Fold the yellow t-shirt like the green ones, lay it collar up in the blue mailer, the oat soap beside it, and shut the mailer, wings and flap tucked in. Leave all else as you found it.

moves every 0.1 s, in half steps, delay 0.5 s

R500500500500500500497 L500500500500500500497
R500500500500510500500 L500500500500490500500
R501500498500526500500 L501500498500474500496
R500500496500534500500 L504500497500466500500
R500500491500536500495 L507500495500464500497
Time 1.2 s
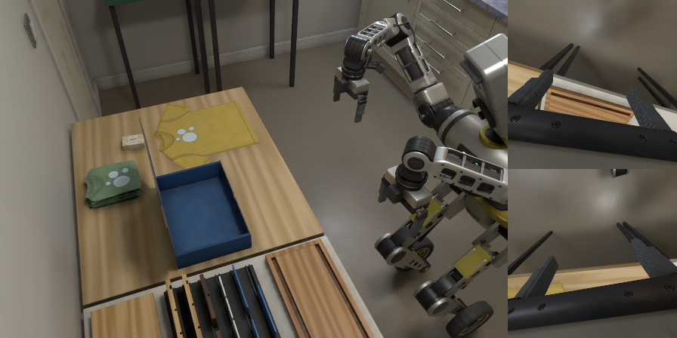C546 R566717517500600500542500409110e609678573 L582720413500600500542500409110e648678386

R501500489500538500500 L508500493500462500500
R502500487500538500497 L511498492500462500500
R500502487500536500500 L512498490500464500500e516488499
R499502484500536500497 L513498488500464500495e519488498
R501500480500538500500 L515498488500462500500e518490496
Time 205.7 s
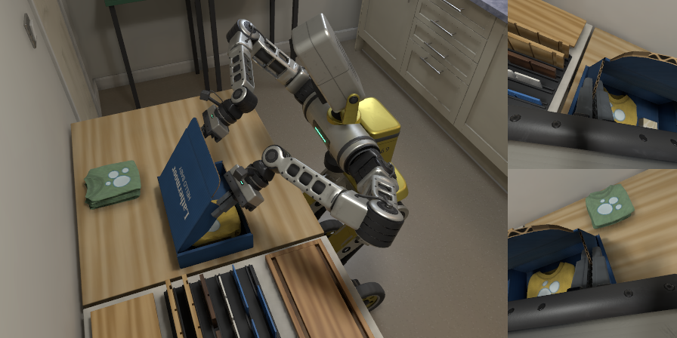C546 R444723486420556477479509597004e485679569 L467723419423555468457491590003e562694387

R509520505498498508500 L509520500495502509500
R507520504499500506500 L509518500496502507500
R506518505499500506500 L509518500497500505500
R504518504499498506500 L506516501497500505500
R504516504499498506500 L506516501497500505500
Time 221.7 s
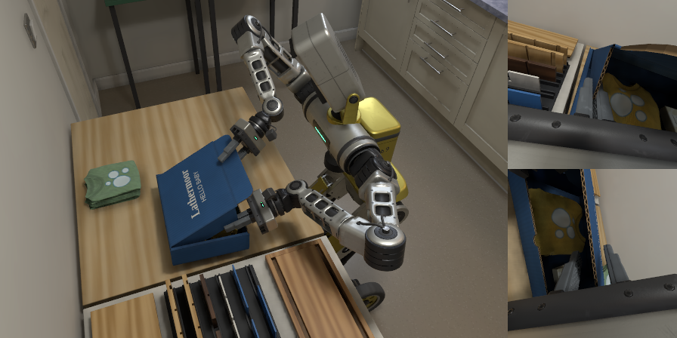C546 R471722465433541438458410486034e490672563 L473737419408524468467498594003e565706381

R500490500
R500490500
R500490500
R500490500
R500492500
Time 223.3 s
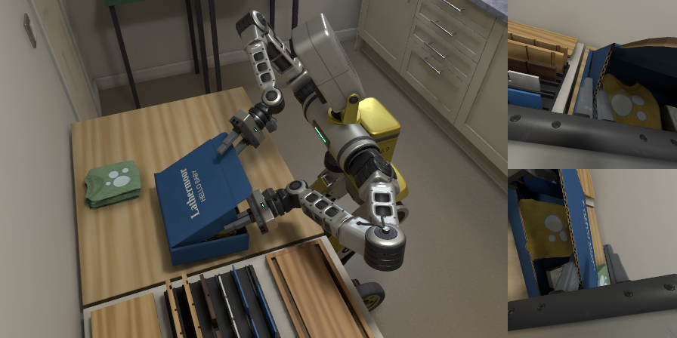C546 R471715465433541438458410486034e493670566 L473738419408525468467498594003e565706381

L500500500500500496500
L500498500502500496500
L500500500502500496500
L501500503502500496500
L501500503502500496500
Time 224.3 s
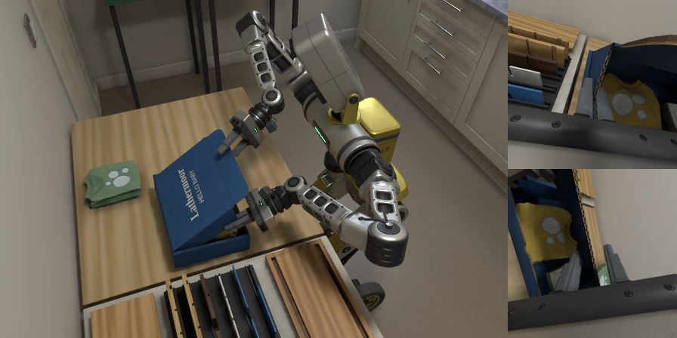C546 R471715465433541438458410486034e493670566 L473738420411534469466499594003e566703382

L500500500502500496500
L500500500501500498500
L502500501501500498500
L502500501501500498500
hold
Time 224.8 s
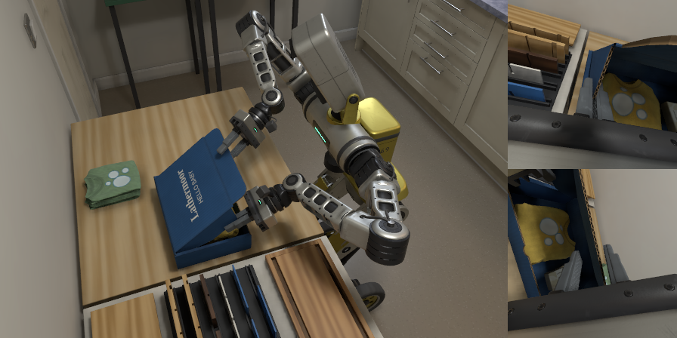C546 R471715465433541438458410486034e493670566 L473738420413539470466499594003e567702382

hold
L500498500502500501510
L500498500502502501515
hold
hold
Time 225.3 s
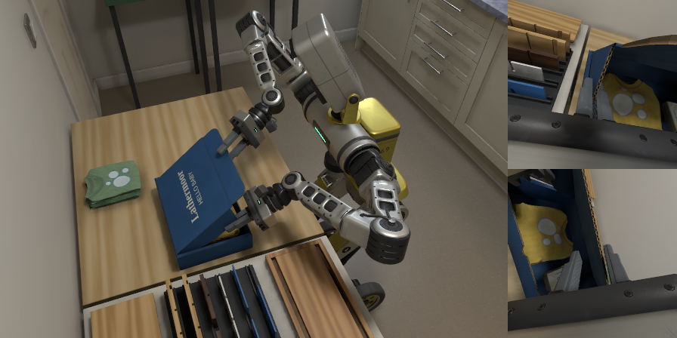C546 R471715465433541438458410486034e493670566 L473739420415542469466499594003e566701383

L502502501
L502504501500502500500
L504506500501504498500
L506508501501504498503
L509508500503504499500
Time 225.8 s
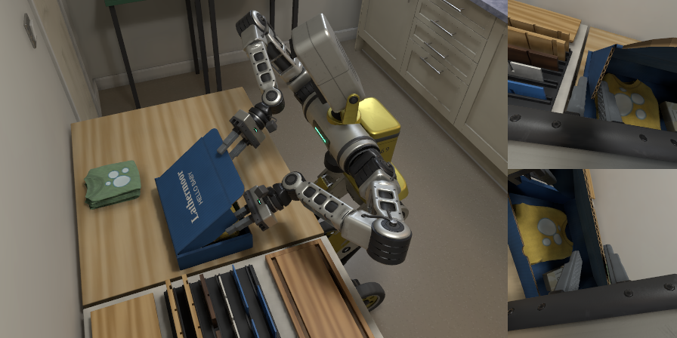C546 R471715465433541438458410486034e493670566 L473738420414542470467499594018e567702382

L509510500503504499500
L509510500502504496500
L509510500502506496500
L509506500504506497500
L508504497504506497503
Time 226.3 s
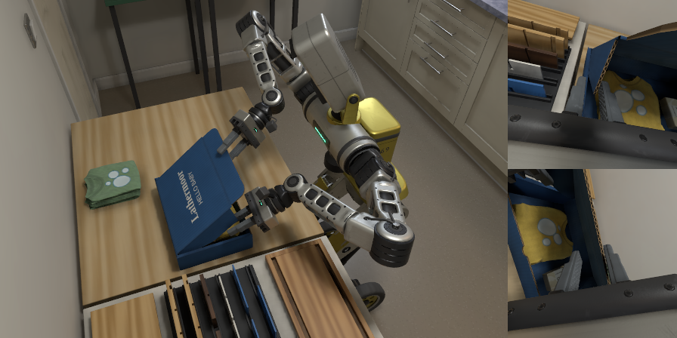C546 R471715465433541438458410486034e493670566 L475740420414543474470498595021e570704381

L507500495506508496500
L508496488507512495500
L509492482509516496500
L511490479513518497500
L513486475515518496500
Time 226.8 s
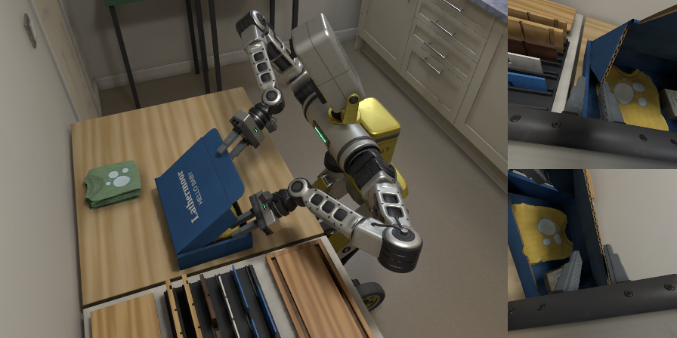C546 R471715465433541438458410486034e493670566 L477742420414546479474496597022e575707380

L514484473513520496500
L511480474513520496500
L510480476512516495503
L507480481510512494500
L505480489508508493504
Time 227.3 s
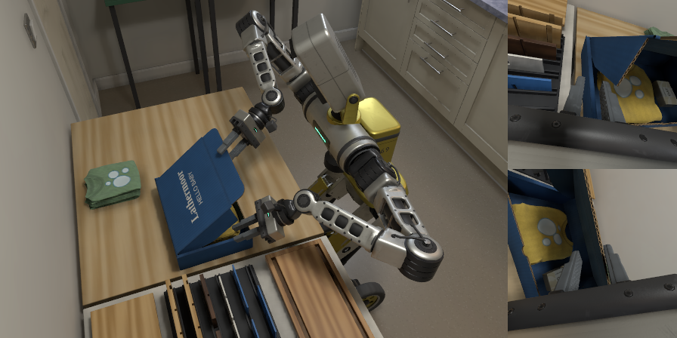C546 R471715465433541438458410486034e493670566 L480740415414551497488486598024e589716379

L502476496506504492500
L498474499505502491504
L494470499502500492500
L490468497502500492503
L487464495503500490500
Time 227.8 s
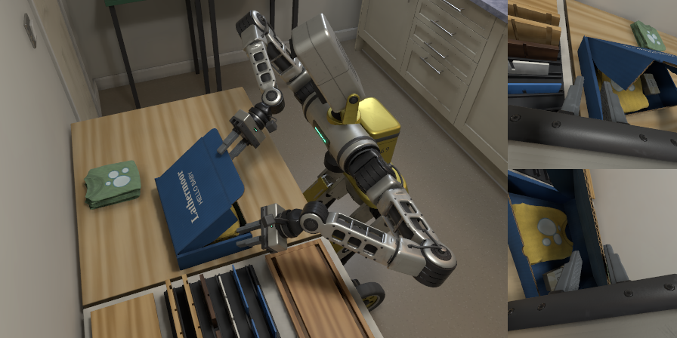C546 R471715465433541438458410486034e493670566 L483733409417555515501475597029e595721380

L485460495503500490504
L483460494503500490500
L481460493503500490503
L480462495502500492500
L479466496504500493503
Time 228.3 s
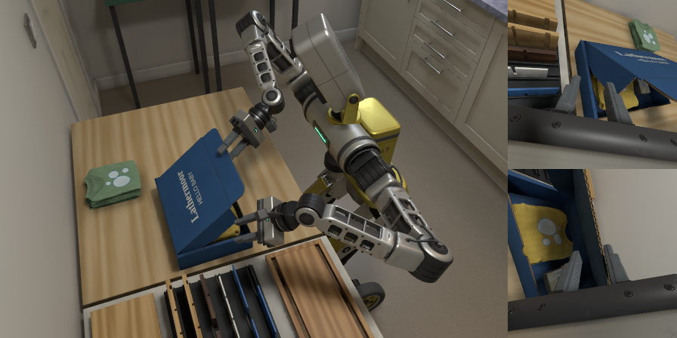C546 R471715465433541438458410486034e493670566 L481726408422560517499473596036e590714379

R502502501 L479472494504498493500
R504506502 L479476494501498494504
R506508501500498500500 L479482494501500494500
R506508501 L479488494503500495504
R506510501 L477496497502500496500
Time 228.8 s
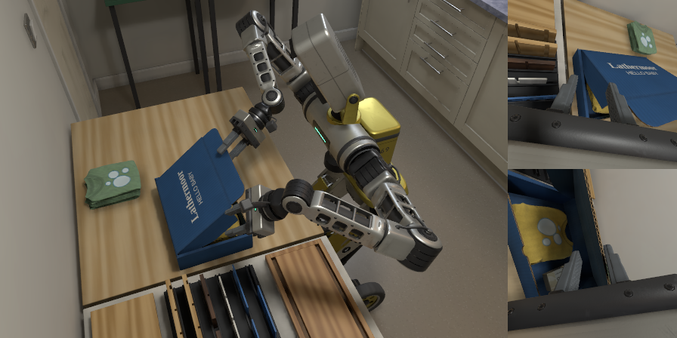C546 R471715465433541438458410486034e493670566 L476715407428566519497470595046e581704381

R508512502 L473502500500498496505
R508514502 L467508508498496495500
R508512502 L463512515496496494504
R508512502 L461514520494496495500
R508514502 L456514525494494495505
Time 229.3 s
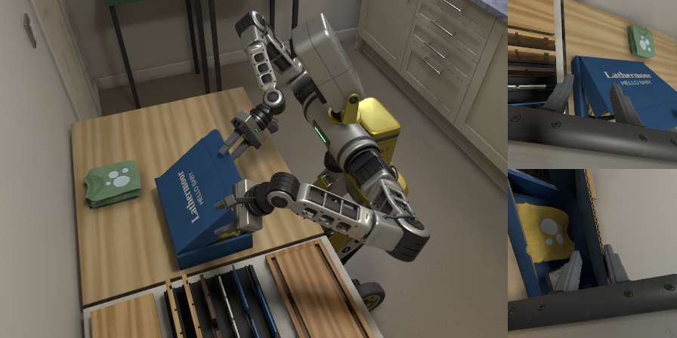C546 R473717465434541437459410485034e492670566 L469711405432570519495469595059e574698383

R508514502e503496490 L451518531494492495500
R506514501 L451520536492492494504
R506514501 L450522537492492494500
R508516502 L449524539492492494505
R506514501 L449526539492492494500
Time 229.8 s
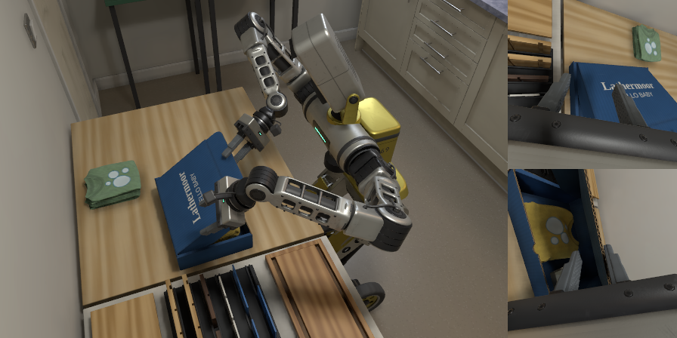C546 R475721466434541437458410485034e491671564 L458714410435575513488473596068e563693387

R506512501 L451526540491492495504
R506514501 L453524539491492495500
R506514501 L456526538491494495504e447488552
R504512500 L460526536491494495500
R504510500 L463524533493494496505
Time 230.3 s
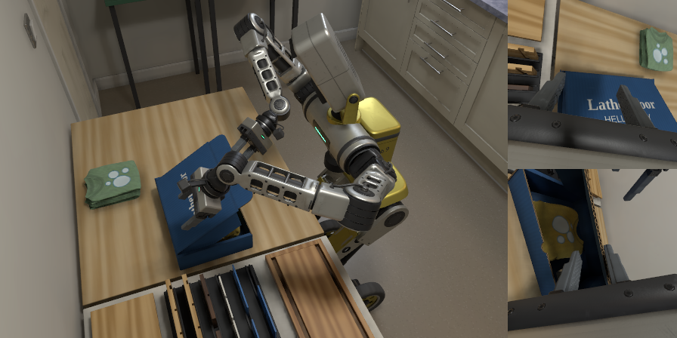C546 R477724466434541437459410485034e491671562 L443721421440580502480482596081e546687397

R504510500 L469524529493494496500
R504510500 L474524525495496497500
L478526520496498500500
L482528518496498500500
L484528519496498498500
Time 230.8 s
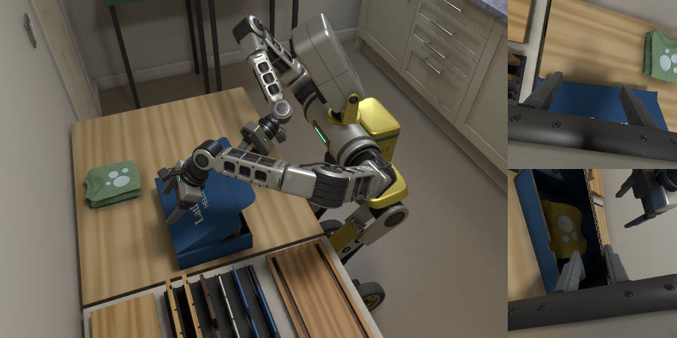C546 R478727466434541437459410485034e490672560 L432728431444582492473490596090e532685410

L484532519496496498500
L484534519
L485534517497498501500
L486534515496498498500
L486534515496498498500
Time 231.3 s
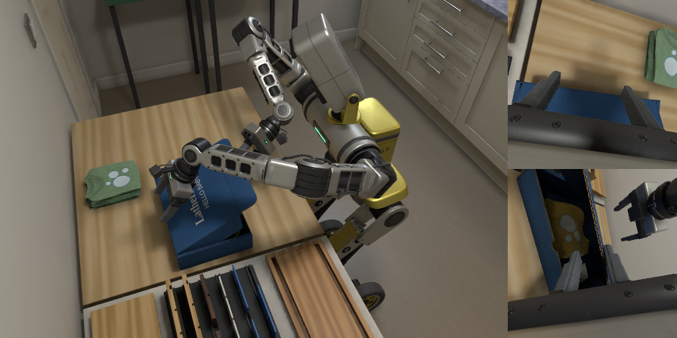C546 R479728466434541437459410485034e490672559 L426735436445583487470495595090e525687417

L487532513
L489528512497498501500
L492524512
L494520508
L496514504
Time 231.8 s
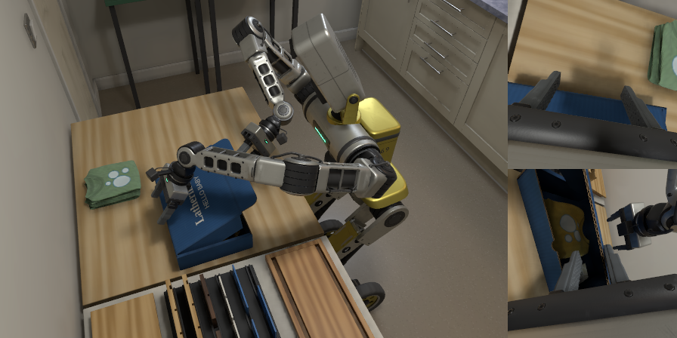C546 R479728466434541437459410485034e490672559 L423744441446583484468498595090e519691423

L496510503498500499500
hold
hold
L500498500
hold
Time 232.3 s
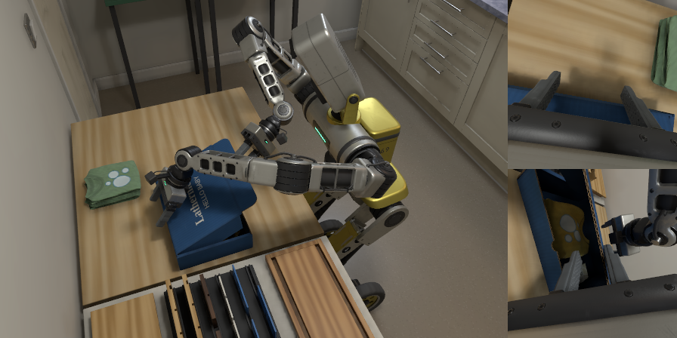C546 R479728466434541437459410485034e490672560 L420750443446582482467499594090e516694426

hold
R502498501498502495500
R504496502498502490500 L502502501
R504494504499502488500
R506492505497502487500 L504502502
R507488508497502487500 L504502502
R509486509500502487500e511492523 L504504502
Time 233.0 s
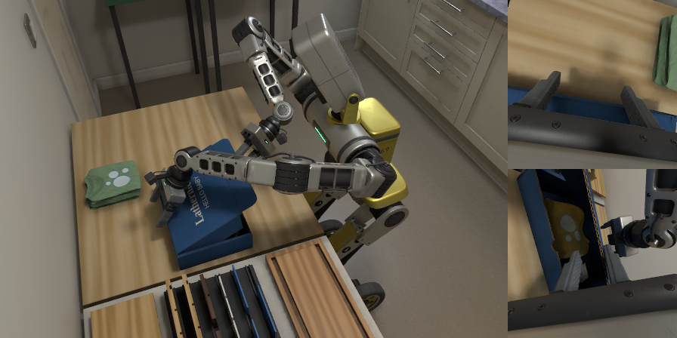C546 R479728466434541437458410486034e490672560 L420751443447583482467500594090e515695426

R511486510500502487500e512492522 L506504501
R510484512497502487500e509496522 L506504501
R510486512497502487500
R508486511499502488503 L504502502
R506488510499502488500
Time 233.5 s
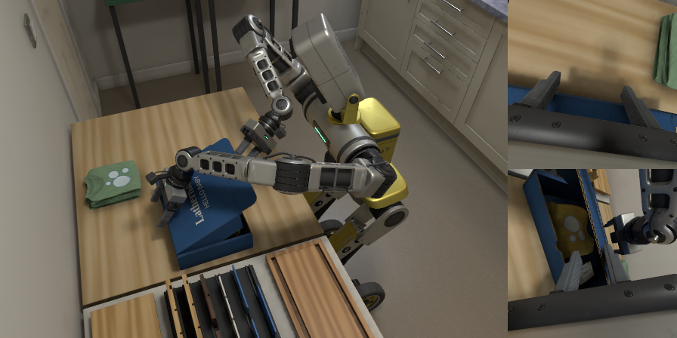C546 R480726468438548438448416488034e491671565 L421751444447583482467500594090e516694426

R505488512498502486500 L502502501
R505488512495504479500 L500502500
R503490513493506474500
R502492514493508470500
R500490518493508470500
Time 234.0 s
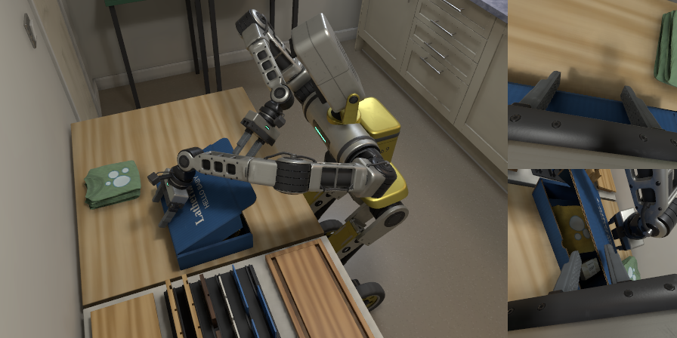C546 R483722471443554438438423490037e493671571 L422752444447583482467500594090e516694425

R499488520493508470500
R499490520491508469500e499518533
R498490521493508470500
R497490523493508470500
R497492523493508470500
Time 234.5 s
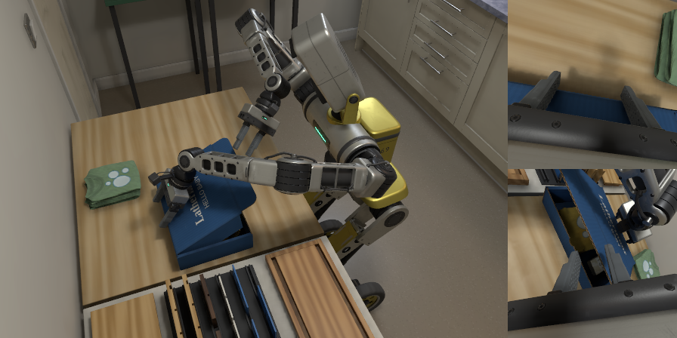C546 R484719475453563438421439498037e491675579 L422752444447583482467499594090e516694425

R497490523493508470500
R496492525493508470500
R495492524493508470500
R495492524493508470500
R495494522493508470503
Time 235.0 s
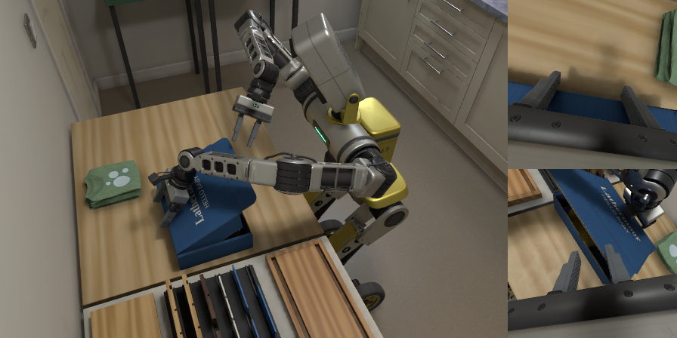C546 R483716481468570436407465508037e490681588 L422752444447583482467499594090e516694425

R495496522493508470500
R495496522493508470500
R495498520493508470500
R493498519493508470500
R493500519492510467500
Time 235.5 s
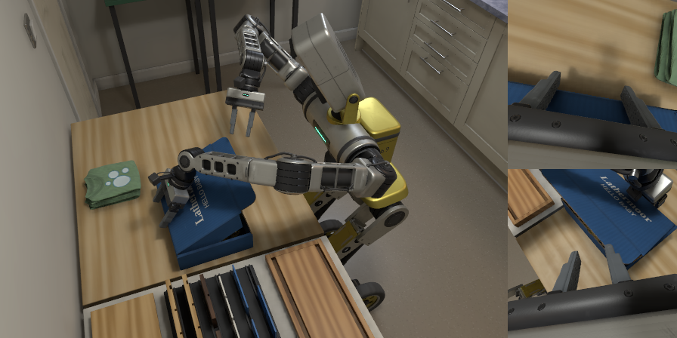C546 R482714488484573433402494517037e489689596 L422752444447583482467499594090e516694425

R492502516494510463500
R488502514494510463500e503518513
R486504515494510463500
R485506517494510463500
R483508516494510463500
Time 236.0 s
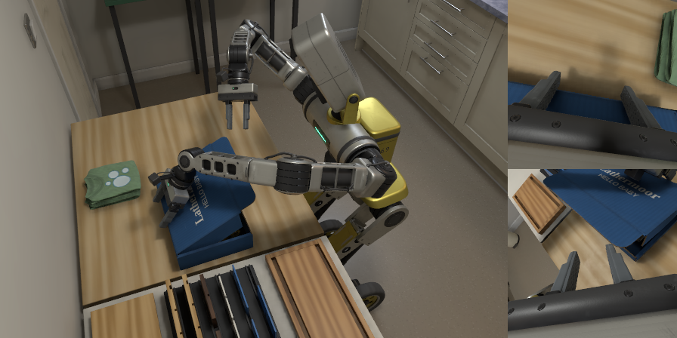C546 R480713494502570428407528524040e489696601 L422752444447583482467499594090e516694425

R481508515494510463500
R479508514494510463500
R480510512494510463500
R478510512494512463500
R479508510494512463500
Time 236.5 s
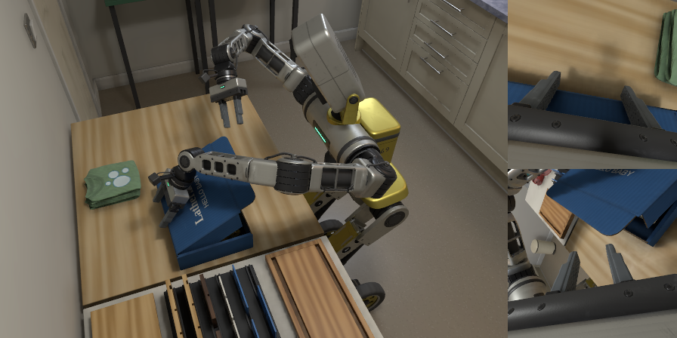C546 R477714498518563424423557530040e489703605 L422752444447583482467499594090e516694425

R482508509494510463500
R483510507494510463500
R485510504494510463500
R487508503494510463500
R488508501493510465500e504508506
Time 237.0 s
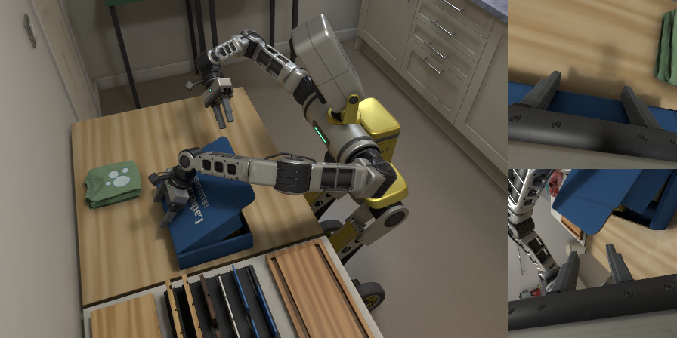C546 R471717501531548418455583532040e489709607 L422752444447583482467500594090e516694425

R492508498493510470500e504508506
R494508495493510474500
R494510495493510478500
R495508493493510478500
R496508494493510478500
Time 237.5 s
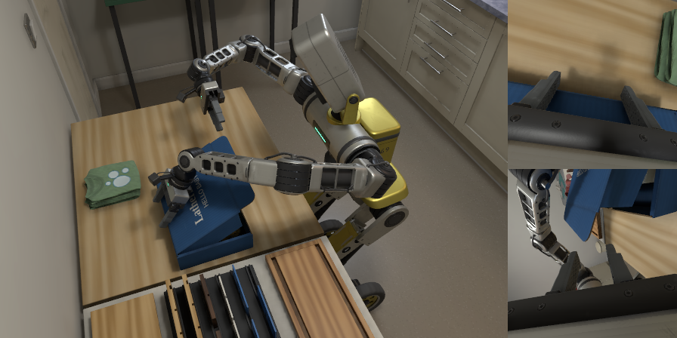C546 R467719503537531412490595530040e489713608 L422752444447583482467500594090e516694425

R496510494493510478500
R496508494493510478500
R496506494493512478500
R498504495493512478500
R499502497492510480500
